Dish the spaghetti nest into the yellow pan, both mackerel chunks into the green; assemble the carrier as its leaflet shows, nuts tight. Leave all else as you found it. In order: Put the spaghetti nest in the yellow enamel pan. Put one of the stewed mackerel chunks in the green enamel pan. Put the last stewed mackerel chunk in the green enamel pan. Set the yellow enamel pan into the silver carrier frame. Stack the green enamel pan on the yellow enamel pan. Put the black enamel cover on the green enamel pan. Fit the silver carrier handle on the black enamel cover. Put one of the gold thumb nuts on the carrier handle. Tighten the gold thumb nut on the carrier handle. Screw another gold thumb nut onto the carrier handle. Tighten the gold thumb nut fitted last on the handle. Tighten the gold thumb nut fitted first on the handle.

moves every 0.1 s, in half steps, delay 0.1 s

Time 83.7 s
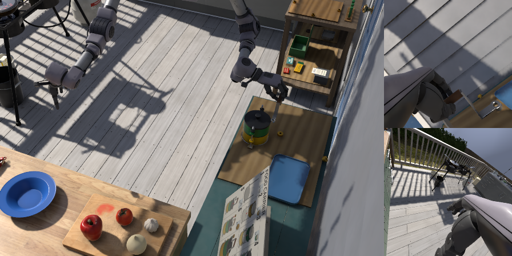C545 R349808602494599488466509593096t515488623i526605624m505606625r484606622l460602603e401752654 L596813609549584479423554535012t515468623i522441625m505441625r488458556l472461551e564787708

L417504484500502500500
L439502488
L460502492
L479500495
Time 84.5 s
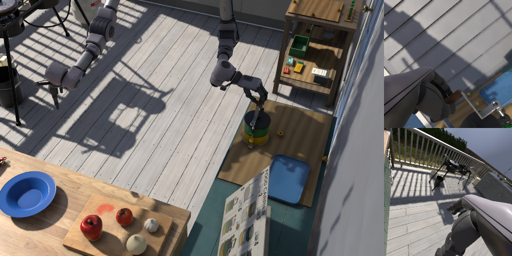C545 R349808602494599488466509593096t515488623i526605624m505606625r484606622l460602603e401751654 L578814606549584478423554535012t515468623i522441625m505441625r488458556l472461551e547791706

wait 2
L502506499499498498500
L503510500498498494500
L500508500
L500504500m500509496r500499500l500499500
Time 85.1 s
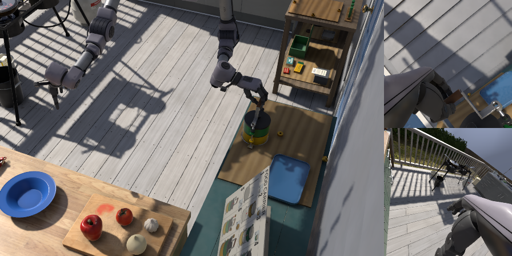C545 R349808602494599488466509594096t515488623i526605624m505606625r484606622l460602603e401751654 L579815606551583478424556534012t515468623i522441625m505441625r488458556l472461551e547791706

hold
hold
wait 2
L500504500
L501508502500498500500
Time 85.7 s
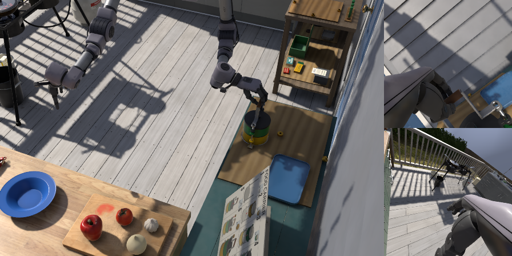C545 R349808602494599488466509594096t515488623i526605624m505606625r484606622l460602603e401751654 L579815606551583478424556534012t515468623i522441625m505441625r488457556l472460551e547791705

L501512502
L500512500
L500512500
L500508500
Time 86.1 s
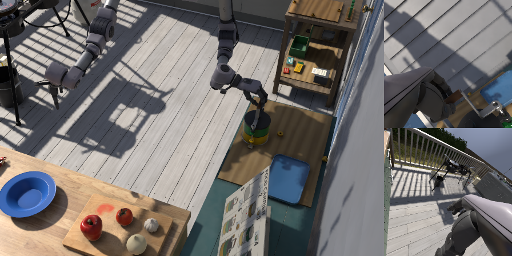C545 R349808602494599488466509593096t515488623i526605624m505606625r484606622l460602603e401751654 L579817606552583479424556534012t515468623i522441625m505441625r488457556l472460551e547791705

L500504500
hold
hold
hold
L499508498
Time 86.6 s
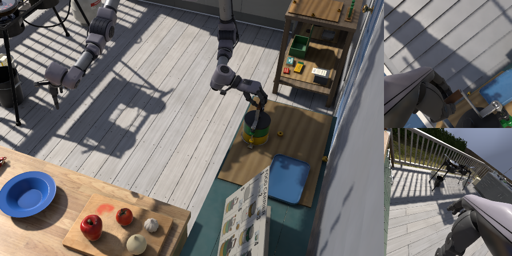C545 R349808602494599488466509593096t515488623i526605624m505606625r484606622l460602603e401751654 L579818606552583478424556534012t515468623i522441625m505441625r488457556l472460551e546791705

L499518498500502500500
L497520500
L500516500
L500508500
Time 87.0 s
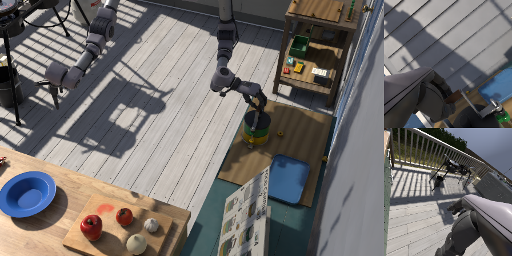C545 R349808603494599488466509594096t515488623i526605624m505606625r484606622l460602603e401751654 L578822606551583478424556534012t515468623i522441625m505441625r488457556l472460551e546791705

hold
hold
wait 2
Lt501492498i500505499m500505498
L500502500t500501500i500501500m500501500
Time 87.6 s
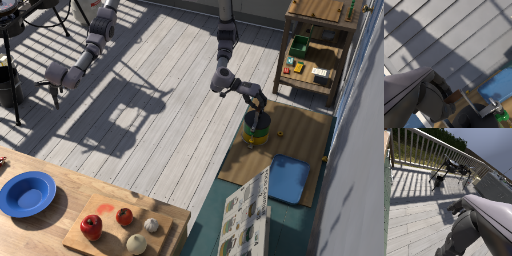C545 R350808602494599488466509593096t515488623i526605624m505606625r484606622l460602603e401751654 L579822605551583478424556534012t515468623i522441625m505441625r488457556l472460551e546791705

Li500499500m500499500
hold
L500500500t500501500i500498500m500498500
hold
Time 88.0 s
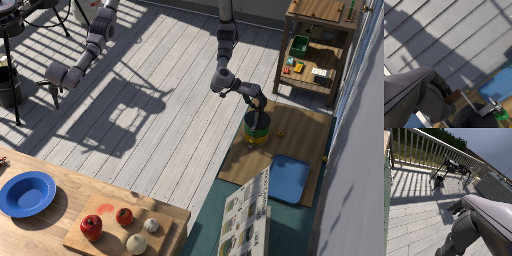C545 R349808602494599488466509593096t515488623i526605624m505606625r484606622l460602603e401752654 L579822606551583478424556534015t515470624i522439625m505440625r488457556l472460551e546791705

Lt500505500i500495500m500495500
Lt500506500i501493500m500492500r500502504l500501504
Lt500505501r500501505l501503505
Lt500502501i500496500r500501505l501502506
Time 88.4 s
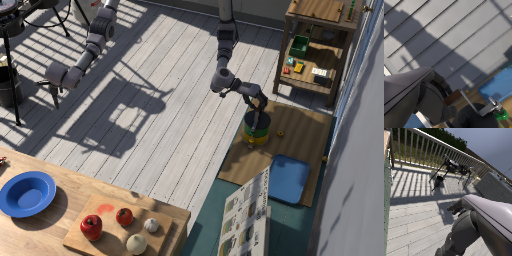C545 R349808602494599488466509593096t515488623i526605624m505606625r484606622l460602603e401751654 L579822606551583478424556534028t515475624i522433625m505432625r488458559l473461554e546791705

Lr500501506l500501505
hold
L495490504r500501504
L486476508r500501502l500500501
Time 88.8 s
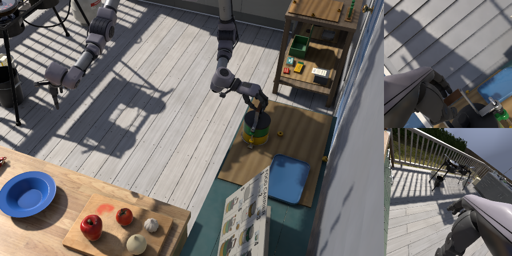C545 R349808602494599488466509594096t515488623i526605624m505606625r484606622l460602603e401751654 L579822606551583478424556534030t515476625i522431625m505431625r489459564l473462559e546791705

L481454509t500503500i500497500m500497500
L483430507t500505500i500495500m500495500
L488410504m500495500
L494398502
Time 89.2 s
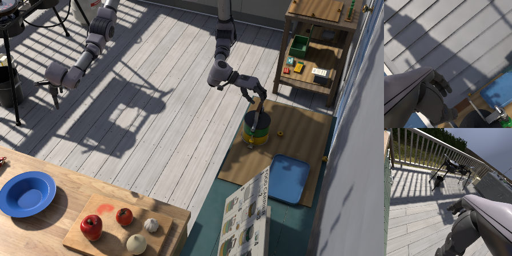C545 R349808602494599488466509594096t515488623i526605624m505606625r484606622l460602603e401751654 L575809607551583478424556534038t515480625i523427625m505427625r489460566l473462559e543791707

L500400500i500499500
L502410499
L502430499
L500448500
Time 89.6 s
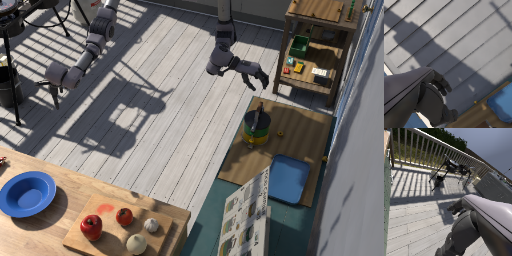C545 R350808602494599488466509593096t515488623i526605624m505606625r484606622l460602603e401751654 L575792607551583478424556534040t515480625i523426625m505426625r489460566l473462559e543792704

L500470500
hold
hold
hold
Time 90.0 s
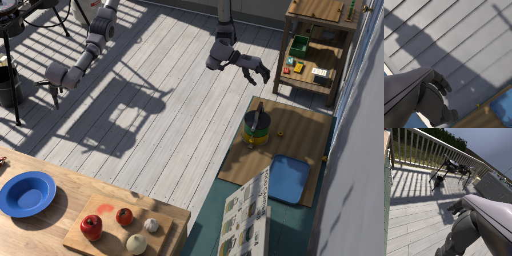C545 R349808602494599488466509593096t515488623i526605624m505606625r484606622l460602603e401751654 L575786607551583478424556534040t515480625i523426625m505426625r489460566l473462559e543792701

hold
B501501501
B504505509
B511513525
B519522543
B526531558
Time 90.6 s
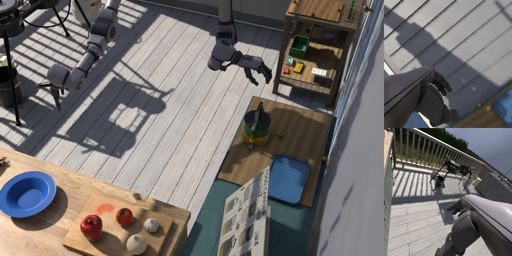C545 R357808594495599488462509592096t515488623i526605624m505606625r484606622l460602603e409752645 L582787608552583480423556531040t515481625i523426625m505426625r489460566l473462559e548792700

B530537567
B530538569
B529537568
B526533562
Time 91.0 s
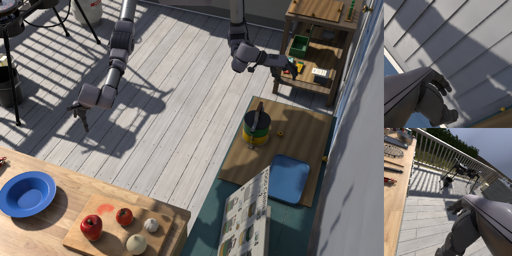C545 R390808562497599488447509585096t515488623i526605624m505606625r484606622l460602603e431751624 L610786613555583489419556518040t515481625i523426625m505426625r489460566l473462559e560792698

B521525548
B514516531
hold
hold
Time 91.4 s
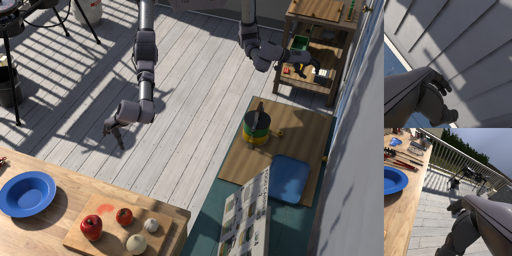C545 R425808539499599487435509576096t515488623i526605624m505606625r484606622l460602603e456751606 L635786622556583497417556506040t515481625i523426625m505426625r489460566l473462559e572792699

hold
hold
hold
hold
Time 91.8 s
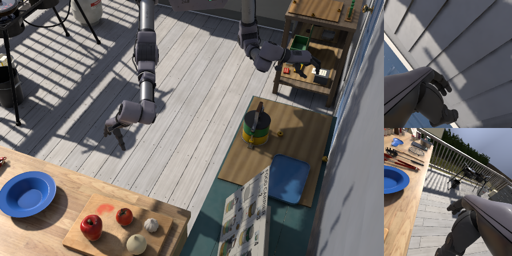C545 R424808540499599487436509576096t515488623i526605624m505606625r484606622l460602603e455751606 L634786622556583497417556506040t515481625i523426625m505426625r489460566l473462559e572792699

hold
R500504500 L500504500
R500514500e500514500 L500516500e500516500
R500530500e500532500 L500530500e500532500
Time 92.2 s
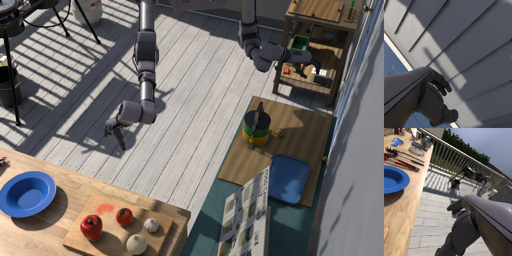C545 R424808540499599487436509576096t515488623i526605624m505606625r484606622l460602603e455751606 L634786622556583497417556506040t515481625i523426625m505426625r489460566l473462559e572792699

R500544500e500544500 L500544500e500544500
R500554500e501542498 L500552500e499544504
R500554500e501542498 L500554500e499544504
R500548500e500544500 L500550500e499544502
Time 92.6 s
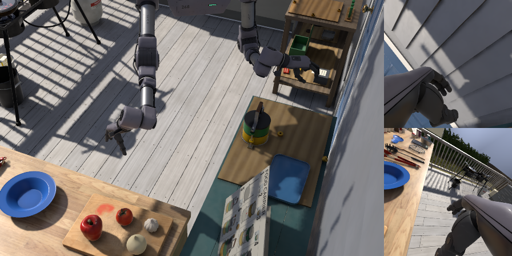C545 R424819540499599487436509576096t515488623i526605624m505606625r484606622l460602603e455761606 L634797622556583497417556506040t515481625i523426625m505426625r489460566l473462559e572801700

R500540500e500544500 L500540500e500544500
R500544500e500544500 L500544500e500544500
R500544500e500544500 L500542500e500544500
R500542500e500544500 L500542500e500544500
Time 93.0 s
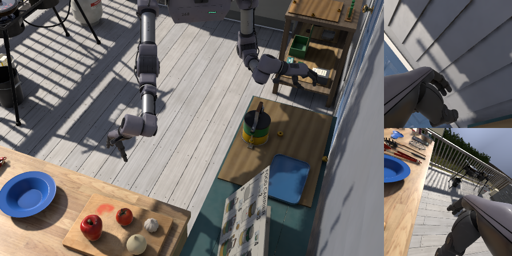C545 R424826540499599487436509576096t515488623i526605624m505606625r484606622l460602603e455768606 L634805622556583497417556506040t515481625i523426625m505426625r489460566l473462559e572808700

R499540498e500544500 L500540500e500544500
R500540500e500544500 L500540500e500544500
R500536500e500546500 L500536500e501544498
R500524500e499538502 L500524500e501536496
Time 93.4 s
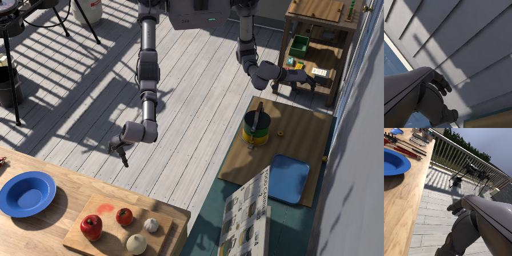C545 R424835540499599487435509576096t515488623i526605624m505606625r484606622l460602603e455777606 L634813622556583497417556506040t515481625i523426625m505426625r489460566l473462559e572817700

hold
hold
hold
hold
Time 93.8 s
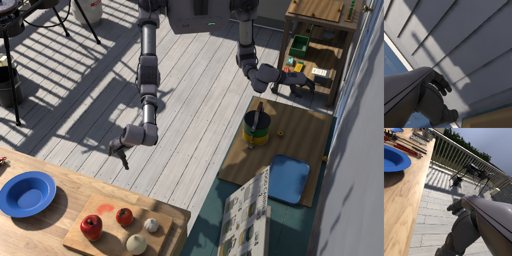C545 R424838540499599487435509576096t515488623i526605624m505606625r484606622l460602603e455781606 L634816622556583497417556506040t515481625i523426625m505426625r489460566l473462559e572822699

hold
L502504493502508499500
L505506488506516498500
L509510481507524496500
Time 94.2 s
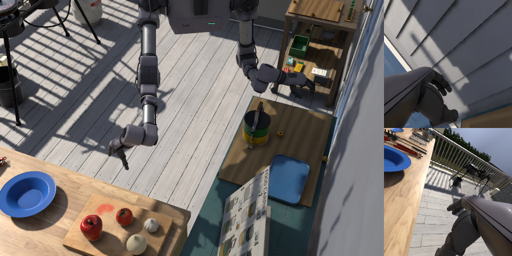C545 R424838540499599487436509576096t515488623i526605624m505606625r484606622l460602603e455781606 L634817621556583496418556509040t515481625i523426625m505426625r489460566l473462559e572822699

L512512476509530495500
L512516470511536495500
L514516469511538495500
L514516469511538495500
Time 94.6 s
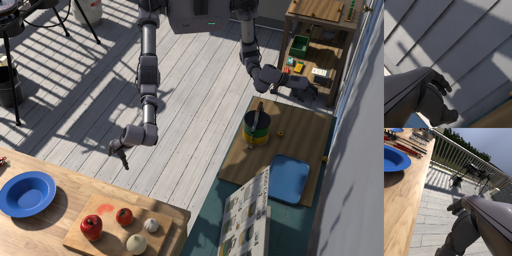C545 R424838540499599487436509576096t515488623i526605624m505606625r484606622l460602603e455781606 L636819616557581490424557531040t515481625i523426625m505426625r489460566l473462559e577821704

L514516469511540495500
L513516467511540495500
L513516467512540497500
L513514467512538497500
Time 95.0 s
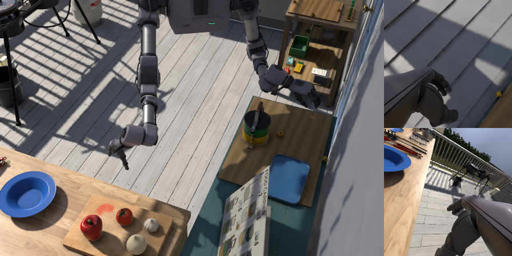C545 R424838540499599487436509576096t515488623i526605624m505606625r484606622l460602603e455781606 L639823609556581481438556555040t515481625i523426625m505426625r489460566l473462559e586818710

L515514467511540495500
L514516469511540495500
L515516471511540495500
L516514468511538495500
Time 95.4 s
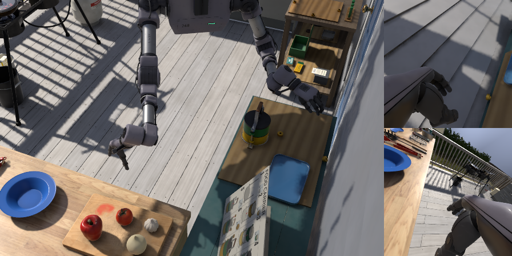C545 R424838540499599487436509576096t515488623i526605624m505606625r484606622l460602603e455781606 L642826602552581473459552575040t515481625i523426625m505426625r489460566l473462559e598813713

L515514467511538495500
L515516467512540497500
L515516467512540497500
L515514466511538495500
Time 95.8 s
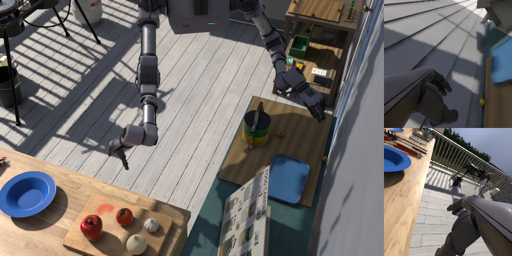C545 R424838540499599487436509576096t515488623i526605624m505606625r484606622l460602603e455781606 L645829595546582466483546587040t515481625i523426625m505426625r489460566l473462559e609807713

L515514466511538495500
L515516467512540497500
L516514468512540497500
L516514468511538495500
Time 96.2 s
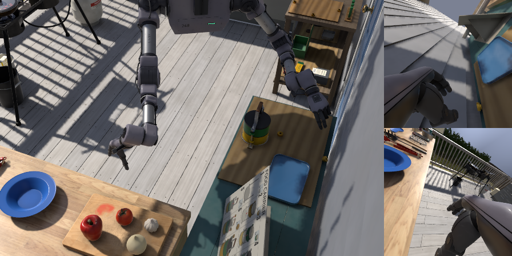C545 R424838540499599487436509576096t515488623i526605624m505606625r484606622l460602603e455781606 L648832587538583461510539592040t515481625i523426625m505426625r489460566l473462559e616803709

L515518467513538494500
L515528467513538494500
L517540464513540496500
L515566465512538497500
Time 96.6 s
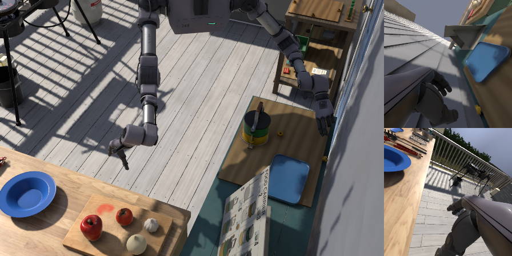C545 R424838540499599487435509576096t515488623i526605624m505606625r484606622l460602603e455781606 L652839580530586459539529588040t515481625i523426625m505426625r489460566l473462559e623799697

L513588465510534497500
L507594473508526498500
L505588480505520496500
L504566486503512497500
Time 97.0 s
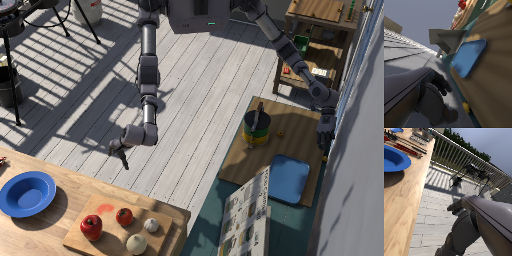C545 R424838540499599487435509576096t515488623i526605624m505606625r484606622l460602603e455781606 L654854574523588458554524580040t515481625i523426625m505426625r489460566l473462559e620800683

L504548493504508499500
L503522495
L502508499
hold
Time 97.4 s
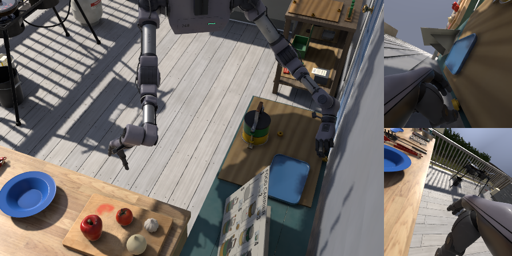C545 R424838540499599487435509576096t515488623i526605624m505606625r484606622l460602603e455781606 L654863572522588458558522578040t515481625i523426625m505426625r489460566l473462559e617800674

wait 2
L503512495
L506522490499500498500
L506528486
L507522488
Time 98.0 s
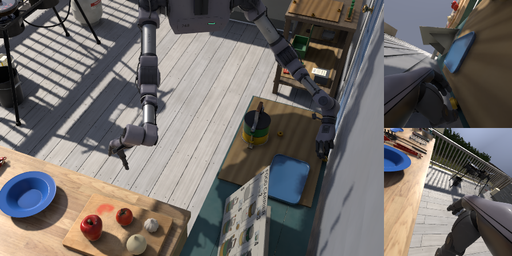C545 R424838540499599487436509576096t515488623i526605624m505606625r484606622l460602603e455781606 L655865572523588458559522578040t515481625i523426625m505426625r489460566l473462559e616800671

L504514493
hold
hold
Lt500498500i500501500m500502500
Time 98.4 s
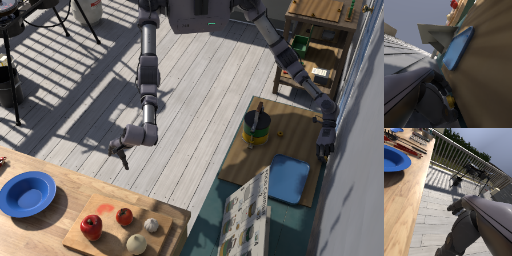C545 R424838540499599487435509576096t515488623i526605624m505606625r484606622l460602603e455781606 L656868570523588458559522578040t515480625i523426625m505426625r489460566l473462559e615798666

Lt500494500i500505500m500505500
Lt500491500i499508500m500508500
Lt500489500i499510500m500510500
Lt500498500i500502500m500501500
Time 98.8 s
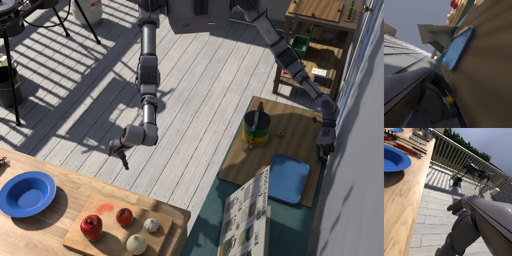C545 R424838540499599487436509576096t515488623i526605624m505606625r484606622l460602603e455781606 L656868570523588458559522578025t515472625i522431626m505433625r489460566l473462559e615798666

Lt501494498i500504499m500503499r500500499l500500499
Lt501489496i500506498m500505497r500500497l500500497
Lt501486495i499509497m500508497
Lt501488497r500500497
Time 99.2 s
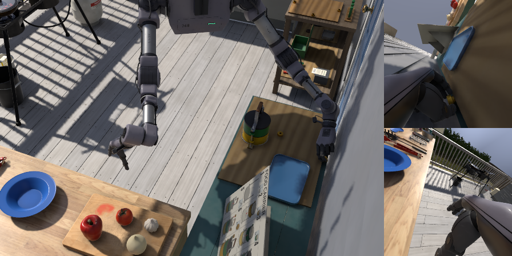C545 R424838540499599487436509576096t515488623i526605624m505606625r484606622l460602603e455781606 L656868570523588458559522578021t515469623i522432625m505434625r489460564l473462558e615798666

Lr500500497l500500498
Lm500507498l500500498
Lr500500497l500500498
Lt501490497i500506499m500505498r500499497l500500498
L499500502t501488496i499507499m500506498l500499498
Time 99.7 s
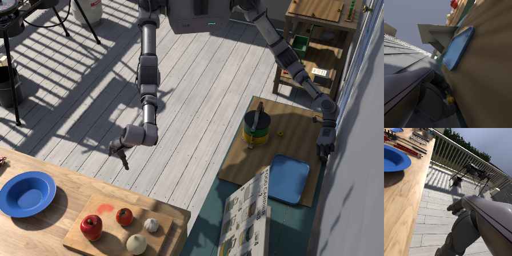C545 R424838540499599487436509576096t515488623i526605624m505606625r484606622l460602603e455781606 L656868570523588458559522578020t515469624i522434625m505435625r489460560l473462555e615798666

L496488509r500499498l500499498
L492474515499500498500t502487496i499508498m500507498r500499498l500499498
L485464519496500495500t502490498i500506499
L476460519494500487500t501493499i500504499m500506498r500499499l500499499
